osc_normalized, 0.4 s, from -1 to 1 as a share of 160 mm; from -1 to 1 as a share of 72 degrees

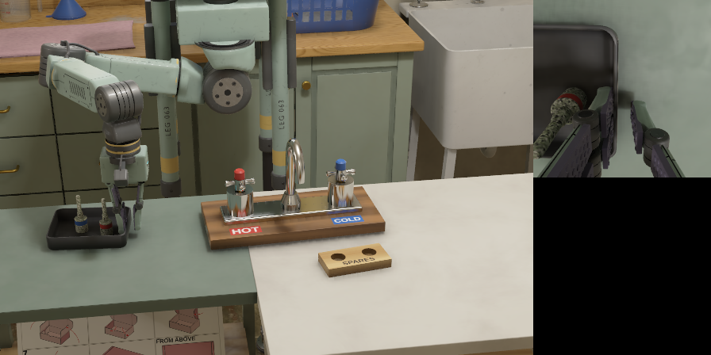R 588 -220 35, 0 -1 -100, 6 100 -1, 16. Camera 2087 -123 838, -89 10 -44, 12 99 -2

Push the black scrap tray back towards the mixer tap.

[0.002, 0.119, 0.000, -0.002, 0.000, 0.063, 0.74]
